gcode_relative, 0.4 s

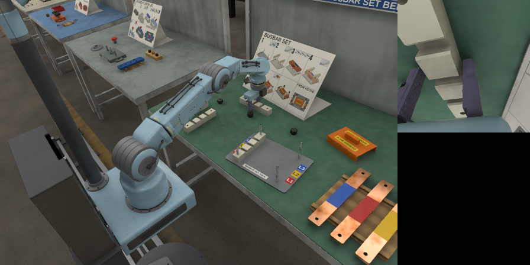R 756 128 19, 0 0 -100, 100 3 0, 50. Camera -119 -666 824, 42 65 -63, 78 -62 -12

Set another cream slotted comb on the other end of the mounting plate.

G91 G1 X-0.9 Y0.2 Z-2.3
